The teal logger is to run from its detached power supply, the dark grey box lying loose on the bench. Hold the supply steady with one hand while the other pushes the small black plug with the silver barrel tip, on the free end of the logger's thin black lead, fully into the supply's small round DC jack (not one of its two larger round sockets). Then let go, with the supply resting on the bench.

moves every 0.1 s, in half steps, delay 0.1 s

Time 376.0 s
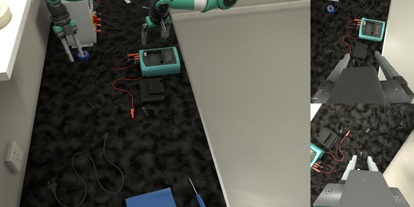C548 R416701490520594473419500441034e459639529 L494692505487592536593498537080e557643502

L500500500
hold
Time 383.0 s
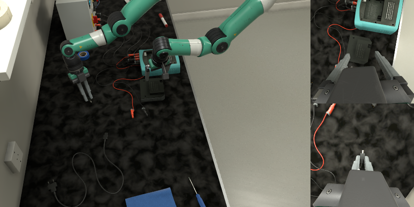C548 R416760490520594474419500441014e457686528 L494741505488592536593498537080e557692502

hold
hold
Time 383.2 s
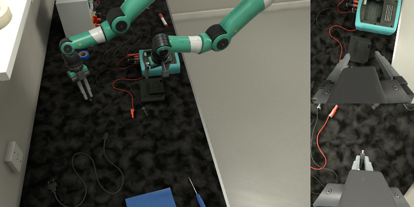C548 R416758490520594474419501441014e457682528 L494739505488592536593498537080e557689502

hold
R500500500
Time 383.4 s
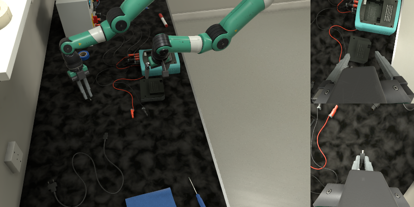C548 R416758490520594474419501441014e457682528 L494739505488592536593498537080e557689502

hold
R508500500499496501500 L500506500499504501500
R531498503497488500500 L500524500499510504500
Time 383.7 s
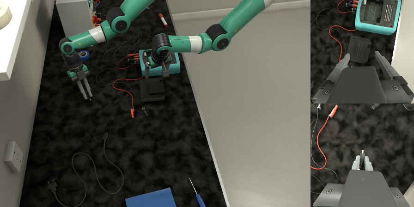C548 R416758490520594474419501441014e457682528 L494739505488592536593498537080e557689502

R561498505496478501500 L500544500498518507500
R589500508493468501500 L500560500496528510500
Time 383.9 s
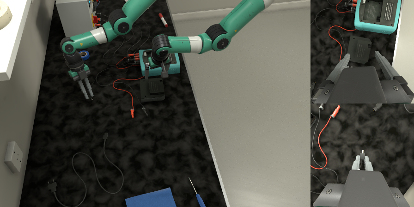C548 R419758491520594474421500438014e459685528 L494741505488593536594499534080e557689502

R605504510491462503500 L500564500496534513500
R607506510491456503500 L500562500494536514500
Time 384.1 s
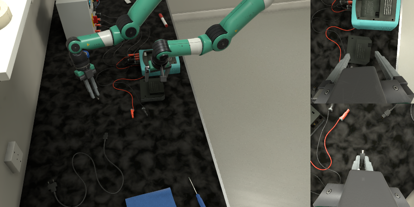C548 R426758491522594474428497431014e465692530 L494747505489593536597502525080e557689502

R602510510491454503500 L499560499496532513500
R592512505490454501500 L499562499496520510500
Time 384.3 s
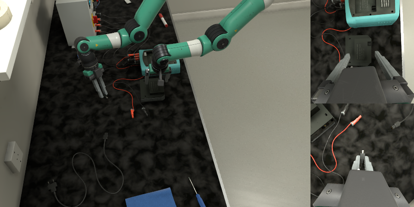C548 R436758492524594474437494422014e473699532 L494752506489593536599506514080e557689502

R582516504490454501500 L499560499
R573518504490456501500 L500548500
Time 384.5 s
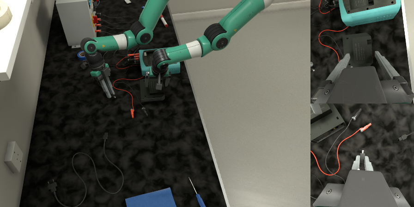C548 R444759493526593475449491414014e479703534 L494758505489593536599509508080e556688502

R566520502490456504500 L500528500
R559520501490456504500 L499512499
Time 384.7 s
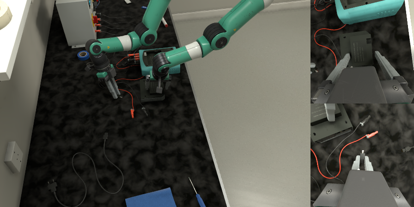C548 R450761493529593476461489409014e483705535 L494762506489593536599509508080e555687502

R552520499490456504500 L499504499500500500472
R545520498490456504500
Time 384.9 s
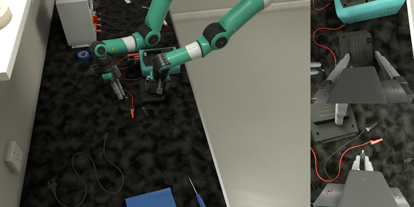C548 R455763493530593477474485405014e487707536 L494763506488593536599509508080e555687501

R540520498490456504500
R537518498490456504500
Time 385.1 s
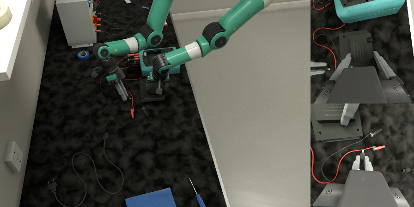C548 R459765493532592479487482402014e489708536 L494763505489593536599509508070e554686501

R535514499491462503500
R534512500496474501500
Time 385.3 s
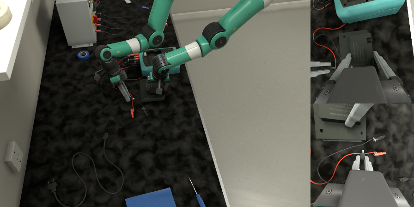C548 R462766493534592481501479402014e491708536 L494763505489593536599509508070e554686501

R530508502
R524504502
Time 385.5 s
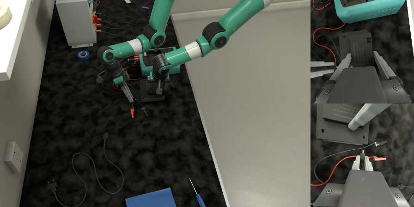C548 R465767493535592482508478403014e493709536 L494763505489593536599509508070e554686501

R516502502
R508500500
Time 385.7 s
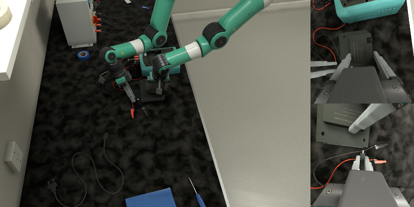C548 R467768493535592482509478403014e494709537 L494763505489593536599509508070e554686501

hold
hold
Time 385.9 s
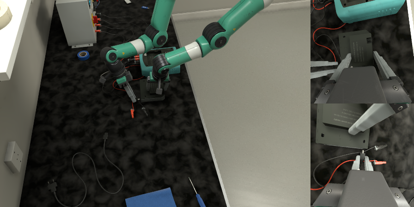C548 R468768493535592482509478403014e495710537 L494763505489593536599509508070e555686501

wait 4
R503500500
R507502502499498499500
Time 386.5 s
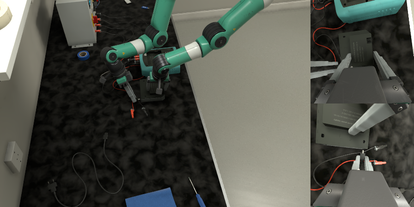C548 R468768493535592482509478403014e495710537 L494763505489593536599509508070e555686501

R510502502
R510502502
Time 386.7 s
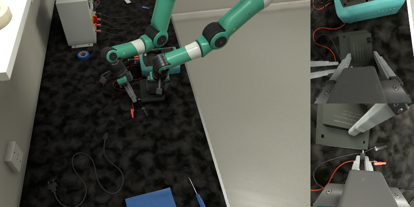C548 R469768493535592482509478403014e495710537 L494763505489593536599509508070e554686501

R508502500
R508500500
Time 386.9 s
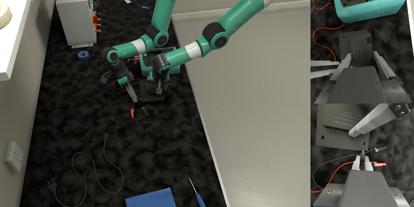C548 R470768493536592482509478403014e496710538 L494763505489593536599509508070e554686501

R508500500
R507500502
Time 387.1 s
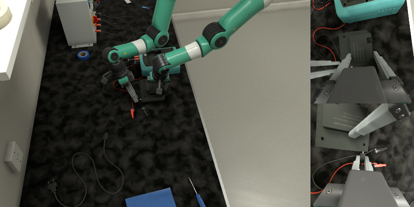C548 R470768493536592482509477403014e497710538 L494763505489593536599509508070e554686501

hold
R503500500499498499500
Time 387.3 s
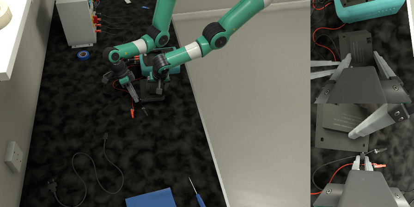C548 R471768493535592482509477403014e497710538 L494763505489593536599509508070e555686501

hold
R501500501
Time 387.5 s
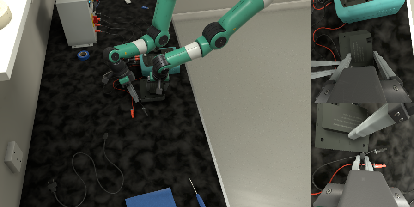C548 R471768493536592482510477403014e497710538 L494763505489593536599509508070e554686501

R501500501500500500500
hold
hold
